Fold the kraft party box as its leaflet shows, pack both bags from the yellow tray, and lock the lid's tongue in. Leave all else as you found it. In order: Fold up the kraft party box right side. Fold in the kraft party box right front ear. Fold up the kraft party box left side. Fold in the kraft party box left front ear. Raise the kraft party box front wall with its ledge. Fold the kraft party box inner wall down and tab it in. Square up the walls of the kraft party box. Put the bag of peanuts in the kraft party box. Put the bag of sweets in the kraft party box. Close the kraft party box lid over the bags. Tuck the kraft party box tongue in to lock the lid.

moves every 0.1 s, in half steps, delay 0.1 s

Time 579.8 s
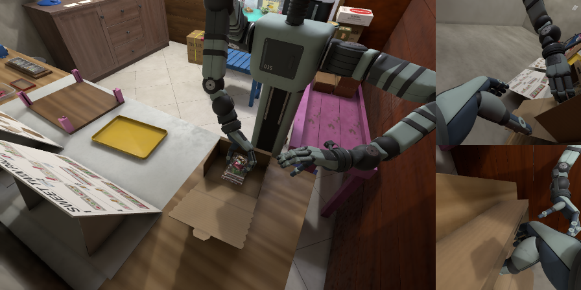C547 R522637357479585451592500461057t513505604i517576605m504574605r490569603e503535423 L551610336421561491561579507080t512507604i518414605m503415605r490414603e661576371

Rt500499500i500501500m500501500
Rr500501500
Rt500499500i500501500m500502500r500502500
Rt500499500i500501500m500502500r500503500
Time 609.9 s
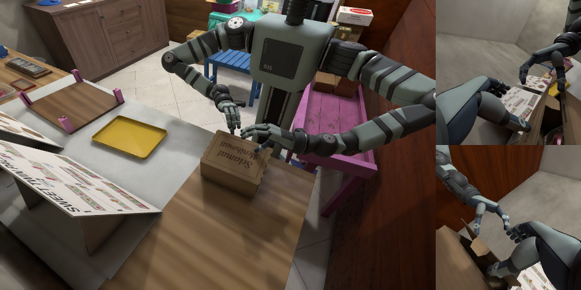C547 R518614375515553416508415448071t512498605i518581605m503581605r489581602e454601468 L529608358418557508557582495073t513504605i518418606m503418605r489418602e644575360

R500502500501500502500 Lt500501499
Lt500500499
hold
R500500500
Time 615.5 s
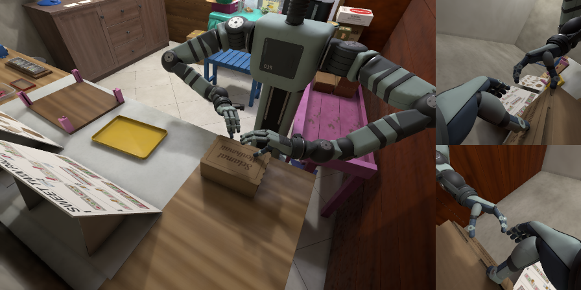C547 R518616374515553417509415448073t514496602i518581605m503581605r489582602e454601467 L529615358418557509557582494070t512501605i518418606m503418605r489418602e642578359

Lt501504499
L498504501
Lt501505498
L499506503t501506498
R497508499
L499506503
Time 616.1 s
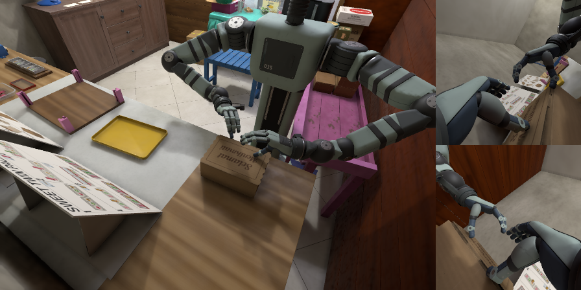C547 R518616374516553417509415448073t513496602i518581605m503581605r489582602e454601467 L529615359418557508557582494070t512501604i518418606m503418605r489418602e642578359

Lt501507499
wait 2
R498502501
R497494504t497491497 Lt502508498
R496488506
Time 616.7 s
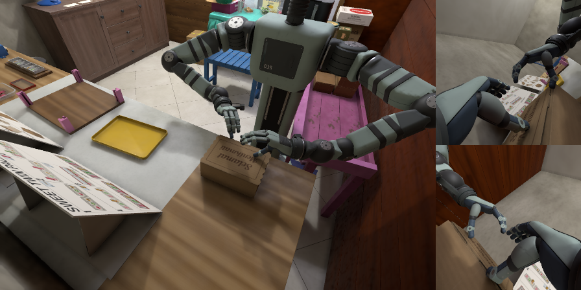C547 R518616374515553417509415448074t513495602i518581605m503581605r489582602e454601467 L529615359418557509557582494070t512501605i518418606m503418605r489418602e642578359

R495484507498498501500t498492497 L499504503
R476476510498490501500t500502502 L500494504
R458472515501480502500t501507504 L505482504500498500500t501508499
R448472517503474501500t502510505 L516462501500494500500t501507499
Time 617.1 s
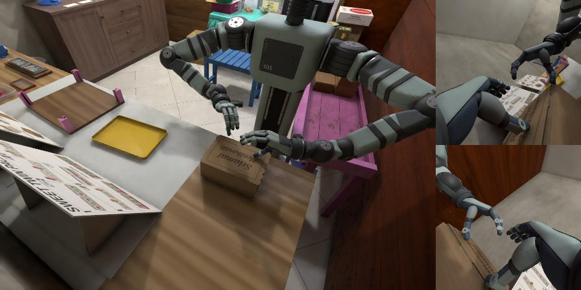C547 R515613375518553417512415448081t511486600i518581605m503581605r489582602e452596471 L529615358419557509557582494073t513504604i518418606m503418605r489418602e642577360

R448474517504474500500t501508503 L534448496500490500500t499498501
R449472515505474502500 L557446489500486500500t499494501
R451472514504476503500 L576454481500480500500
R449472515503476501500 L581458479500478500500
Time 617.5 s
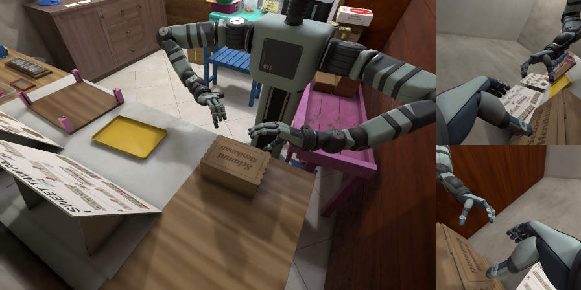C547 R504607378533556424522417449073t512496604i518581605m503581605r489582602e449582485 L536605357418558503558582498076t513507604i518418606m503418605r489418602e653573365

R451474514503476501500 L576462481500480500500
R469484509503484501500 L546474490500488500500
hold
hold
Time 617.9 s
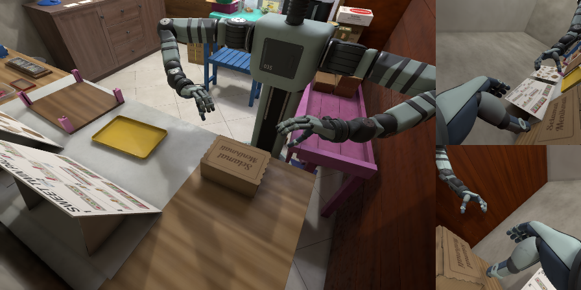C547 R495602381544558431531418451072t512497604i518581605m503581605r489582602e449578491 L551597353419558491557582507072t513503604i518418606m503418605r489418602e669575378

hold
hold
hold
L504498503
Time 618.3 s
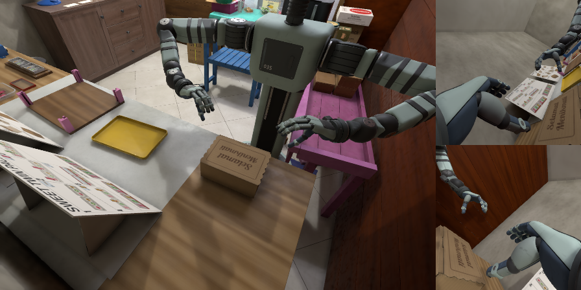C547 R495602381544558431531418451072t512497604i518581605m503581605r489582602e449578491 L551598353419558491557582506072t513503604i518418606m503418605r489418602e669575378

R503500501 L504498503
hold
hold
hold
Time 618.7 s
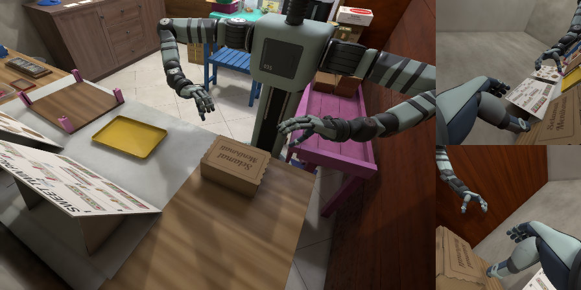C547 R495602381544558431531418451072t512497604i518581605m503581605r489582602e449578491 L551597353419558491557582506072t513503604i518418606m503418605r489418602e669575378

hold
hold
hold
hold
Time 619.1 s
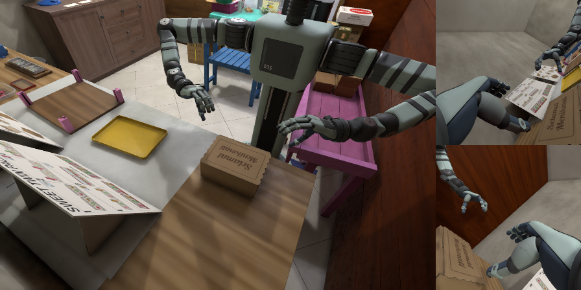C547 R495602381544558431531418451072t512497604i518581605m503581605r489582602e449578491 L551597353419558491557582506072t513503604i518418606m503418605r489418602e669575378

hold
hold
hold
hold
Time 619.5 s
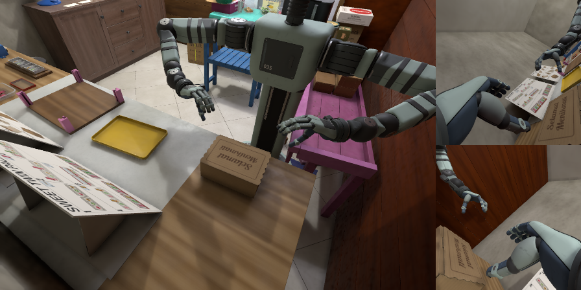C547 R495602381544558431531418451072t512497604i518581605m503581605r489582602e449578491 L551597353419558491557582506072t513503604i518418606m503418605r489418602e669575378

done
